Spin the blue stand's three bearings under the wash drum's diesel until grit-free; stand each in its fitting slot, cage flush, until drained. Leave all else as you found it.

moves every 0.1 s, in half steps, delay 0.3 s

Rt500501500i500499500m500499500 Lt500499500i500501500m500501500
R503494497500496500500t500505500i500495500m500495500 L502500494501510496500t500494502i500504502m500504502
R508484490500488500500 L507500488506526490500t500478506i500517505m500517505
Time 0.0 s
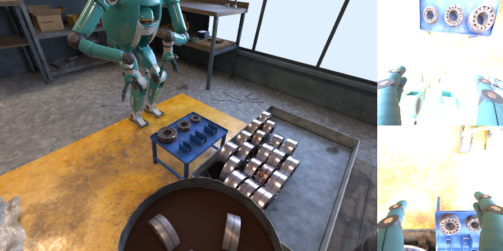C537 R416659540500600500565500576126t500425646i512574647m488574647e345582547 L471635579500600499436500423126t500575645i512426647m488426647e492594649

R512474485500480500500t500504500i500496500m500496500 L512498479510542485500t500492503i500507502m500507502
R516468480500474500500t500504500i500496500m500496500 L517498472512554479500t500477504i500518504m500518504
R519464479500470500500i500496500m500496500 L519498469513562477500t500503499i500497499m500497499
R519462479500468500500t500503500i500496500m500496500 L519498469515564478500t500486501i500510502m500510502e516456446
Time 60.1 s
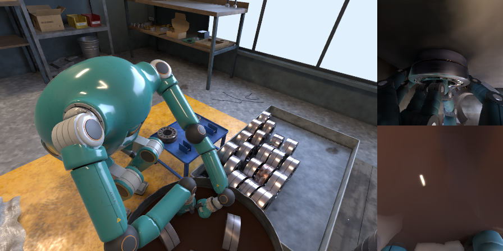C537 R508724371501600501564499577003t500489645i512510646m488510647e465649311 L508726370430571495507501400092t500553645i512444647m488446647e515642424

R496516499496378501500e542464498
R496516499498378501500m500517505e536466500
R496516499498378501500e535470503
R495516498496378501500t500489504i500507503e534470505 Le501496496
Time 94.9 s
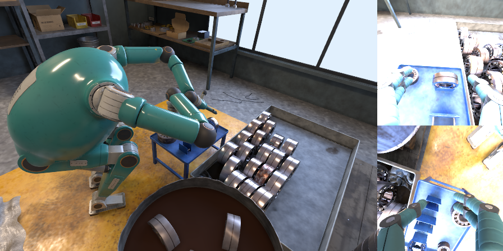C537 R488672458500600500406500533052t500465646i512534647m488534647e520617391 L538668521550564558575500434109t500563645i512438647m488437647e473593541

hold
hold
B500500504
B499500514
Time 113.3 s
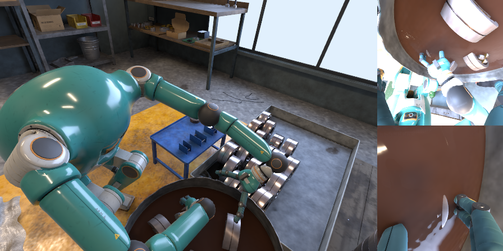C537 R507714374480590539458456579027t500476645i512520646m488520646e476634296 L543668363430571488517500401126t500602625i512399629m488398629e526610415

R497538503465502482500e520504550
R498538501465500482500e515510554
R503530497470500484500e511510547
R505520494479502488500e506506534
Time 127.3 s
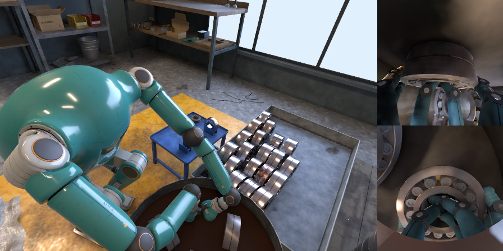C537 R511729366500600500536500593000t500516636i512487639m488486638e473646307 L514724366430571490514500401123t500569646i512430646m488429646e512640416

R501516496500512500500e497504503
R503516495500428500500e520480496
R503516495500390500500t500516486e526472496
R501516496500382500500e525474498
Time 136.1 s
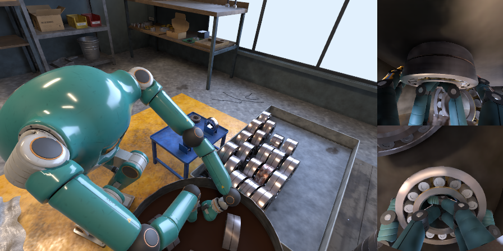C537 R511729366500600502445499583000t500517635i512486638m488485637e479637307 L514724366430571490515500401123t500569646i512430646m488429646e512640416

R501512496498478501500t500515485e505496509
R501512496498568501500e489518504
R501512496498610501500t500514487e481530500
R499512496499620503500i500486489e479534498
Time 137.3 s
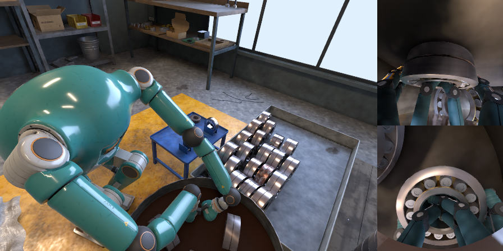C537 R511729366500600500534500594000t500517635i512486638m488485637e473645307 L514724366430571490514500401123t500569646i512430646m488429646e512640416

R503514495501522502500e493508504
R503514495500434500500t500515487e514484498
R503514495500390500500i500487490
R501514497500382500500
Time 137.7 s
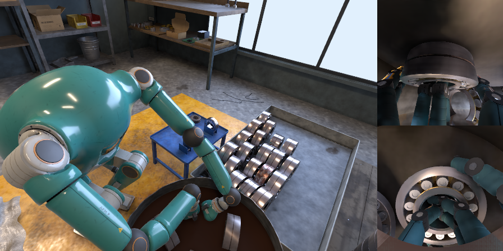C537 R511729366500600500589500545000t500517634i512485638m488484637e469650308 L514724366430571490514500401123t500569646i512430646m488429646e512640416

R501514497498380501500
R501512497498378501500t500515486
R501512496498380501500e527470506
R501512496498380501500
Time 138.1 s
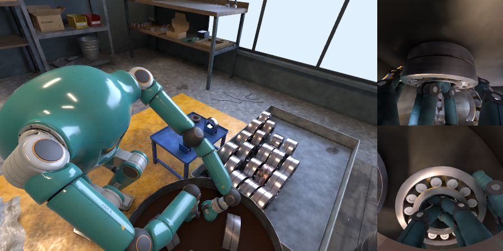C537 R511729366501600501520499598000t500517635i512485638m488484637e474644306 L514724366430571490515500401123t500569646i512430646m488429646e512640416

R501512496496380501500
R501512496496380501500
R501512496498380501500t500515485
R501512496498396501500e519480513
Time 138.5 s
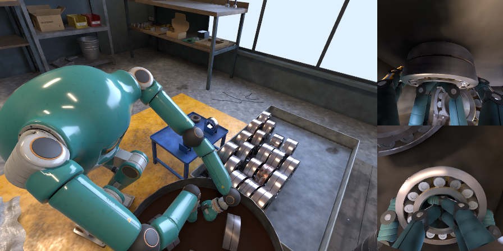C537 R511729366500600502445499583000t500517635i512486638m488485637e479637307 L514724366430571490515500401123t500569646i512430646m488429646e512640416

R501512496498480501500t500514487e507496508
R501512496498568501500
R501512496498610501500
R499512496498620501500
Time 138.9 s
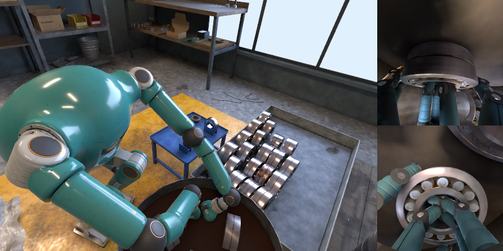C537 R511729366500600501403499523000t500518634i512486638m488485638e483633308 L513724366430571490515500401123t500569646i512430646m488429646e512640416

R499512496501622502500
R499512496501620502500e478530503
R501512497499620503500t500514486e479528507
R501512497501622502500e475532508
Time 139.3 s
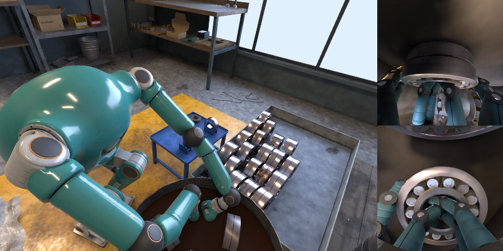C537 R511729366500600501448500586000t500518635i512486638m488485638e478639306 L514724366430571490514500401123t500569646i512430646m488429646e512640416

R501512497500622500500e473536507
R501514497500620500500e473536508
R501514497501620502500e472536511
R501514496501604502500e474530510
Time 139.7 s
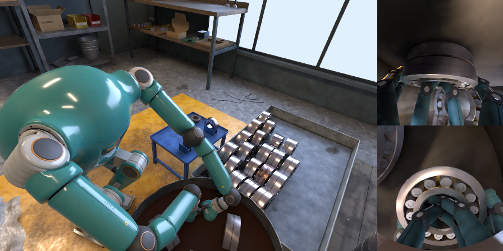C537 R511729366500600500545500589000t500517635i512485638m488484637e473645307 L514724366430571490514500401123t500569646i512430646m488429646e512640416

R503512495500522500500
R503512495500434500500m500489492
R503512497500392500500t500514487
R501512497498382501500
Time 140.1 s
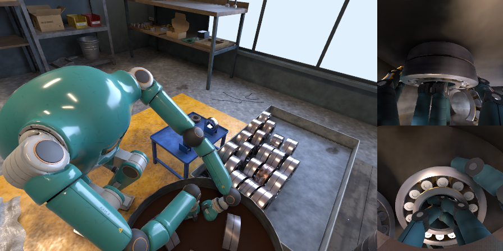C537 R511729366500600500587500550000t500517634i512485638m488484637e469650308 L514724366430571490514500401123t500569646i512430646m488429646e512640416

R501512497498380501500e528468504
R501512497498378501500
R501512496498380501500
R501512496498380501500t500515486
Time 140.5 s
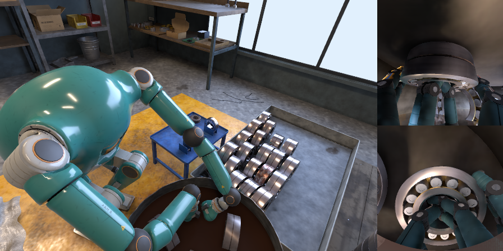C537 R511729366500600501520499598000t500517635i512485638m488484637e475643306 L514724366430571490515500401123t500569646i512430646m488429646e512640416

R501512496498380501500
R501512496496380501500t500515485e523474514
R501512496496380501500e523474514
R501512496498396501500t500514487e516480512
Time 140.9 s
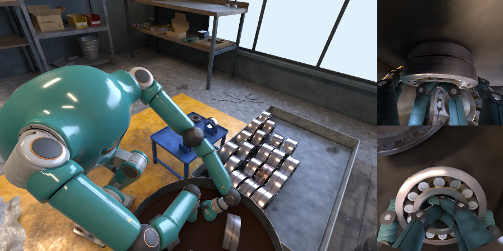C537 R511729366500600501445499583000t500517636i512485638m488484637e479637306 L514724366430571490515500401123t500569646i512430646m488429646e512640416

R501512496500480500500t500513488m500488491e502500506
R501512496498568501500
R501512496498610501500
R501512496500620500500
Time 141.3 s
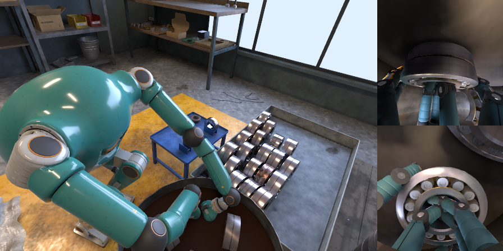C537 R511729366500600501403499523000t500518634i512486638m488485638e483633308 L513724366430571490515500401123t500569646i512430646m488429646e512640416

R501512496500622500500t500514487
R501512496499614503500e480528504
R501512497499572503500t500514486
R501512497
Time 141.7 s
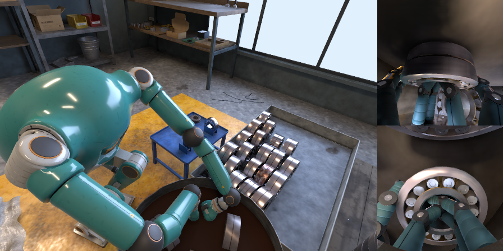C537 R511729366500600501448499585000t500518635i512486638m488485638e478639306 L514724366430571490515500401123t500569646i512430646m488429646e512640416

hold
R501512497500502500500
hold
Rt500513488
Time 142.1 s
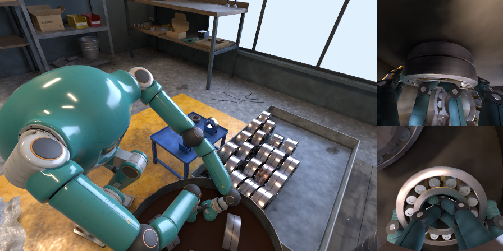C537 R511729366500600500488500599000t500518635i512485638m488485638e477641307 L514724366430571490515500401123t500569646i512430646m488429646e512640416

R501512496499508503500
R501512497501550502500
R501512497500596500500t500514487
R501512497500616500500
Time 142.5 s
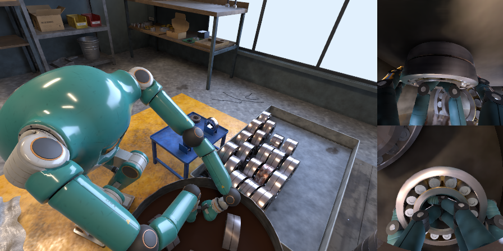C537 R511729366500600501489499599000t500518634i512485638m488485638e477641307 L514724366430571490514500401123t500569646i512430646m488429646e512640416

R501512497501620502500e475532508
R501512497501620502500t500514486e476530510
R501512496500604500500e476528510
R503514495500522500500t500515485
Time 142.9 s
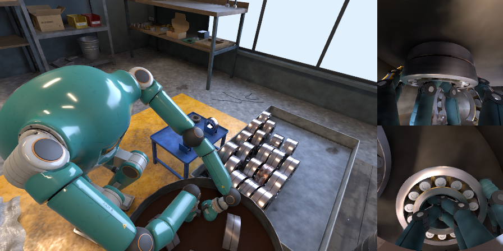C537 R511729366500600500554500584000t500518635i512485638m488484638e472647307 L514724366430571490515500401123t500569646i512430646m488429646e512640416

R503514495500434500500
R503512497500392500500t500514487
R501512497498382501500t500514488
R501512497498380501500e528470502
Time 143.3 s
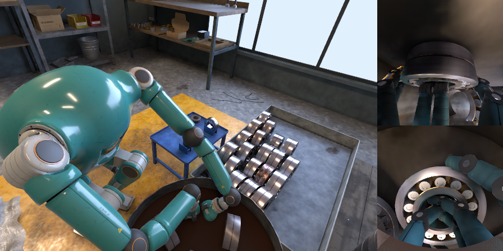C537 R511729366500600500582500557000t500517634i512485638m488483637e471648307 L514724366430571490514500401123t500569646i512430646m488429646e512640416

R501512496499378503500e529468505
R501512496498380501500e525472507
R501512496498380501500e524476509
R501512496496380501500e523476512
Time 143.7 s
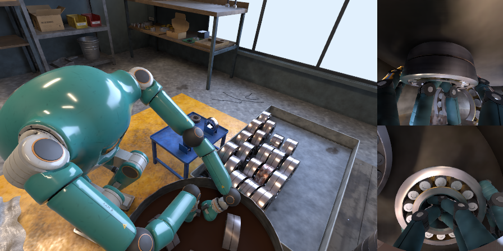C537 R511729366500600501497499600000t500517635i512485638m488484637e476641306 L514724366430571490515500401123t500569646i512430646m488429646e512640416

R501512496496380499500t500515486e521478514
R501512496497380499500e519478513
R501512496498396501500
R501512496498480501500
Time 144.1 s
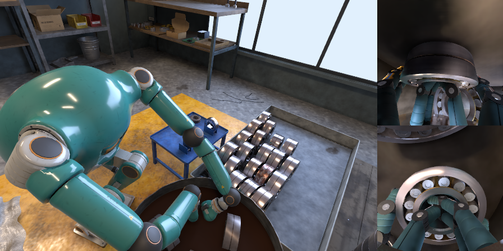C537 R511729366500600501420499560000t500518635i512485638m488484637e481635307 L514724366430571490515500401123t500569646i512430646m488429646e512640416

R501512496498568501500t500513487
R499512496499610503500
R499512496499620503500e479530500
R499512496500622500500t500513488e479528500
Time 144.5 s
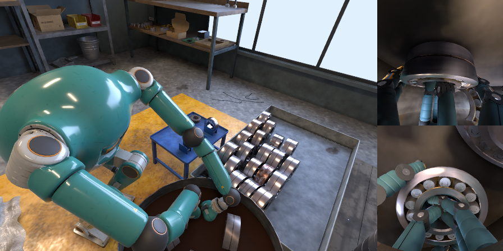C537 R512729366500600501407500536000t500519634i512486638m488485638e482634307 L513724366430571490515500401123t500569646i512430646m488429646e512640416

R499512498500620500500e477532501
R499512498501620502500e476534503
R501512497501622502500t500514487
R501512497501620502500t500514486
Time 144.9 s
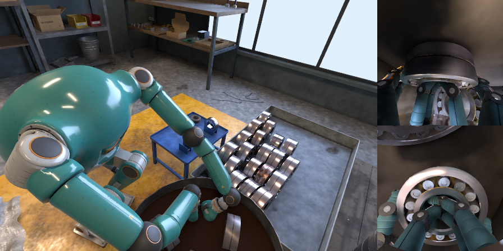C537 R511729366500600500479500598000t500518635i512485638m488485638e477640306 L514724366430571490515500401123t500569646i512430646m488429646e512640416

R501512497501620502500
R501512497500622500500
R501512496500606500500e476528510
R503512495500522500500t500514487e499504503
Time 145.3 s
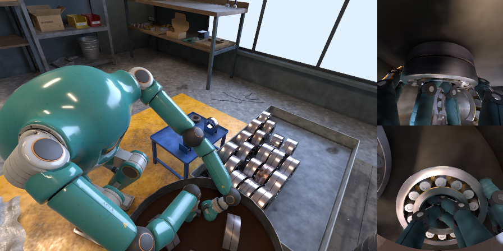C537 R511729366500600500563500578000t500518635i512485638m488484637e472647307 L514724366430571490515500401123t500569646i512430646m488429646e512640416

R503512497500432500500e516484497
R503512497500390500500e524474497
R501512497500382500500e525472500
R501512497498380501500e526472502
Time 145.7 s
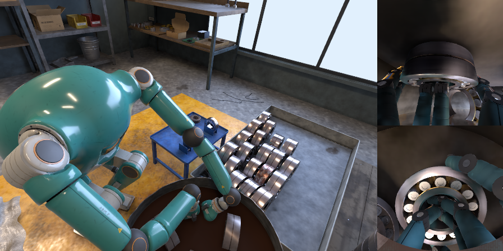C537 R511729366500600500576500565000t500518634i512485638m488484637e471648307 L514724366430571490514500401123t500569646i512430646m488429646e512640416

R501512497499380503500e525474505
R501512497499380503500e523474507
R501512496498380501500e521474508
R501512496498380501500e520476510
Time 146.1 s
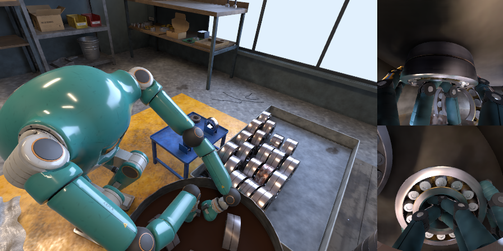C537 R511729366500600501509499600000t500518635i512485638m488484637e476641306 L514724366430571490515500401123t500569646i512430646m488429646e512640416

R501512496498380501500t500514486e518478511
R501512496498380501500e519480513
R501512496497396499500t500513488e516482512
R501512496498480501500
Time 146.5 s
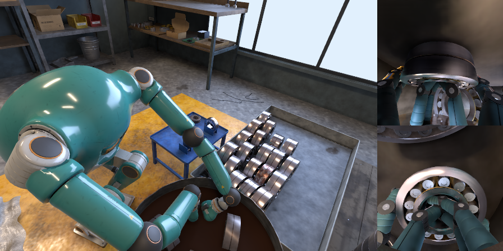C537 R511729366500600501420499560000t500518634i512485638m488484637e481635307 L514724366430571490515500401123t500569646i512430646m488429646e512640416

R501512496498568501500
R501512496498610501500
R499512496499620503500
R499512496501622502500t500513487e479530500
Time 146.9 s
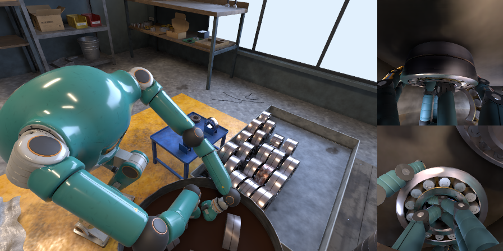C537 R512729366500600501407500536000t500518634i512485638m488484638e482634308 L514724366430571490515500401123t500569646i512430646m488429646e512640416

R499512496500620500500
R501512497500620500500
R501512497501622502500
R501512497501620502500
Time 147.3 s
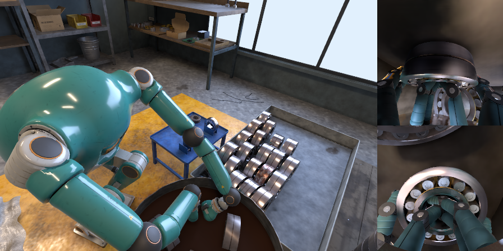C537 R511729366500600501469499595000t500518635i512485638m488484638e478640306 L514724366430571490515500401123t500569646i512430646m488429646e512640416

R501512497501620502500e475532508
R501512497501622502500e475530508
R501512496500606500500t500513488e476528510
R503512495500522500500
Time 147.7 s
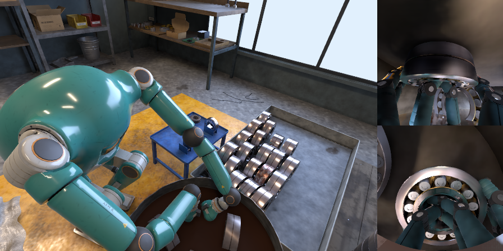C537 R511729366500600500554500584000t500518634i512485638m488484637e472646307 L514724366430571490515500401123t500569646i512430646m488429646e512640416

R503512495500432500500
R503512497500390500500
R501512497500382500500
R501512497500380500500e528470502
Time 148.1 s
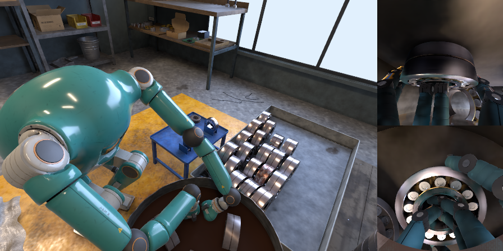C537 R511729366500600500576500565000t500518634i512484638m488483637e471648307 L514724366430571490515500401123t500569646i512430646m488429646e512640416

R501512497498380501500t500514487e528468504
R501512497498380501500e525472507
R501512496498380501500
R501512496498380501500
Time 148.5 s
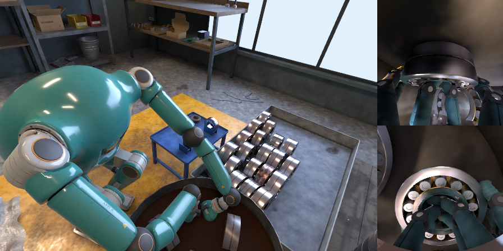C537 R511729366500600501508499600000t500518635i512484638m488483637e477641306 L514724366430571490515500401123t500569646i512430646m488429646e512640416

R501512496498380501500
R501512496498380501500
R501510496498396501500t500513488e517478514
R501510496498480501500e505496509
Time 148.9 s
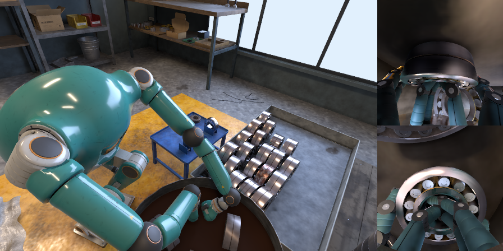C537 R511729366500600501420499560000t500519634i512485638m488484637e481635307 L514724366430571490514500401123t500569646i512430646m488429646e512640416

R501510496498570501500e490518501
R501512496500610500500e482530497
R499512496500618500500
R499512496499622503500
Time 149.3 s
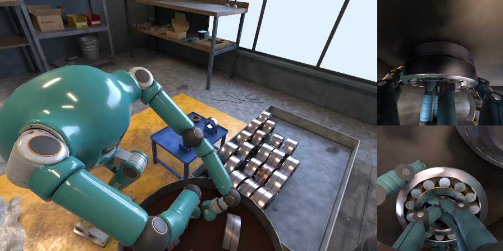C537 R511729366500600501407499536000t500519634i512485638m488484637e482634308 L513724366430571490515500401123t500569646i512430646m488429646e512640416

R499512498499614503500
R501512497500570500500
R501512497500526500500
hold
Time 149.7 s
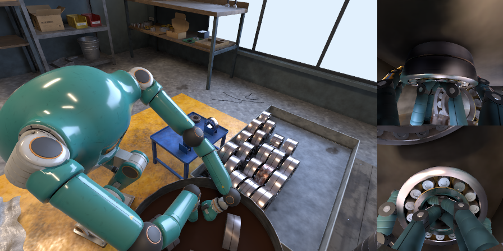C537 R511729366500600500477500597000t500518635i512485638m488484637e478640307 L514724366430571490515500401123t500569646i512430646m488429646e512640416

hold
R499512498501550502500e491512505
R499512498501600502500e481524506
R501512497501618502500e475532506
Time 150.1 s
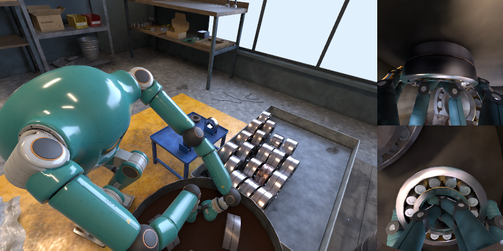C537 R511729366500600500488500599000t500519634i512485638m488484637e477641307 L514724366430571490514500401123t500569646i512430646m488429646e512640416

R501512497500620500500e473536507
R501512497500622500500e471536509
R501512497500606500500e474530510
R503512495500522500500
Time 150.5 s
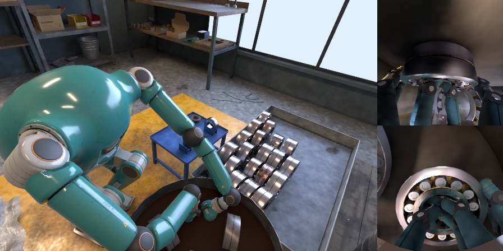C537 R511729366500600500563500578000t500518634i512485638m488484637e472646307 L514724366430571490515500401123t500569646i512430646m488429646e512640416

R503512495500432500500
R503512495500390500500t500514486
R503512497500382500500
R501512497498380501500t500514488e528470502
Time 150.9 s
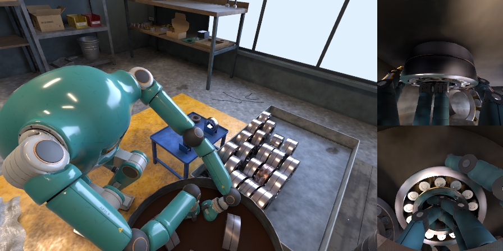C537 R511729366500600500582500557000t500518635i512484638m488483637e471648307 L514724366430571490514500401123t500569646i512430646m488429646e512640416

R501512497498380501500t500513489e529468505
R501512497498380501500
R501512496498380501500
R501512496496380501500t500514488
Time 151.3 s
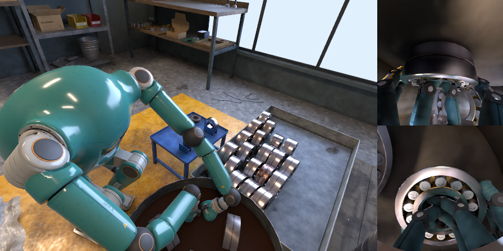C537 R511729366501600501509499600000t500518634i512484638m488483637e477641306 L514724366430571490514500401123t500569646i512430646m488429646e512640416

R501512496496380501500t500514487
R501512496498380501500e521474514
R501512496498396501500
R501512496498480501500
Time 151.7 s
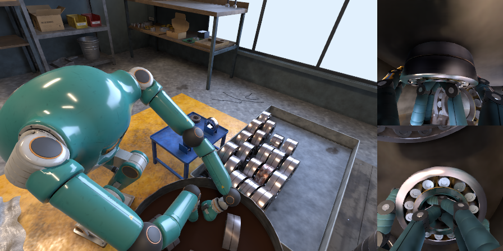C537 R511729366500600501428499569000t500518635i512485638m488484637e481635307 L514724366430571490515500401123t500569646i512430646m488429646e512640416

R501512496498570501500
R500512494498610501500
R499510496498620501500t500513488e480530498
R499510496499620503500e481530500
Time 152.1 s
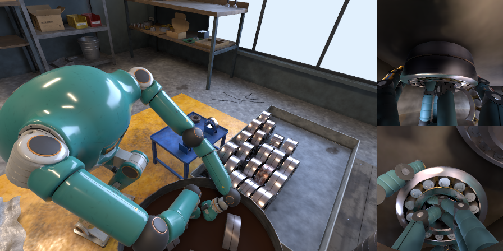C537 R512729366500600501407500536000t500519634i512485638m488484637e482634308 L514724366430571490515500401123t500569646i512430646m488429646e512640416

R501510497501612502500e480530502
R501510497500572500500
hold
hold
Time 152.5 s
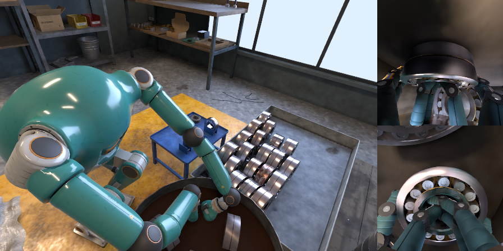C537 R511729366500600501477499597000t500519634i512485638m488484637e478639307 L514724366430571490515500401123t500569646i512430646m488429646e512640417

hold
R499496498t500509491i500492494m500494495 L498488494t500453501i500540503m500541504
R500480500t500488504i500513504m500515504 L498490494t500476505i500520504m500521505
R503460501500502500500t500463510i500534508m500537509 L501492497t500504500i500497499m500498500
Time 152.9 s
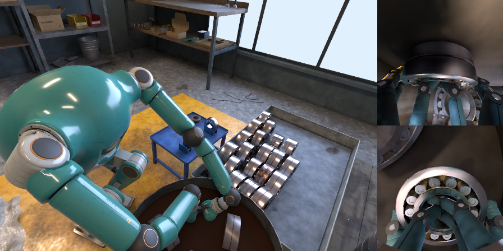C537 R511729366500600501488500599000t500519635i512485638m488484637e477640306 L514724366430571490514500401123t500569646i512430646m488429646e512640416

R501446504t500447512i500541508m500543509 L504496499t500513496i500490496m500491497
R499442503t500442512i500538509m500541510 L504500501t500514495i500489496m500490497
R499446503t500459508i500530507 Lt500513493i500490496m500491496
R501454502t500483501i500520502m500519502 L505492509t500508495i500493497m500496498
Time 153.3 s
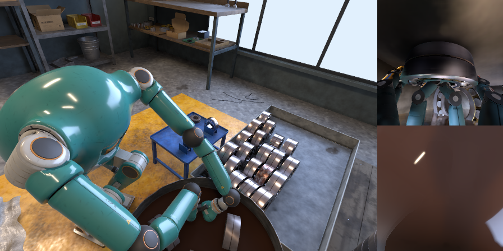C537 R512723366500600500489500599000t500513634i512491638m488491637e478637304 L513723365429570490514500401126t500571646i512427646m488426645e512640415

R501466502t500499500 L509466510m500500499
R500482500t500502499 L516436510i500499500m500502501
R500492500t500501499 L518412509t500499500i500503501
R501498502 L519400509t500496503i500504502
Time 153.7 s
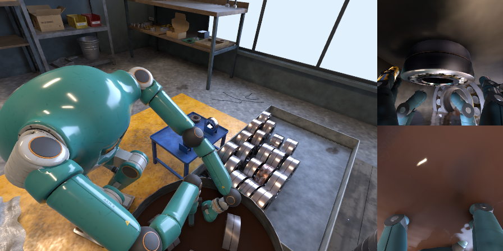C537 R511712367500600500489500599048t500465647i512530646m488530646e480633302 L515719365430570490514500401126t500586639i512415641m488417642e515638420

R499500503500498500500 L519396507t500496503
R497502503500494500500 L517396507501502502500e534440535
R497502505500492500500e506492505 L515396508t500498501e529440531
R497500505500490500500 L513396508e522444529
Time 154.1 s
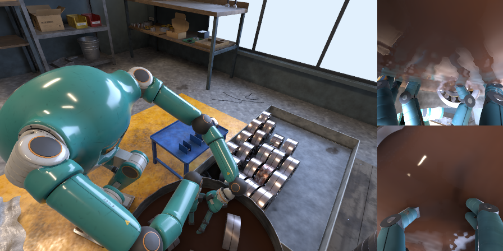C537 R511711367500600500488500599049t500466646i512533646m488532646e480633301 L518701367430571490514500401126t500585640i512418642m488419643e525627432

R495500506500490500500 L513394507
R494502506500490500500 L514396506
R494502506500490500500 L514396506
R496502508500490500500 L515396508
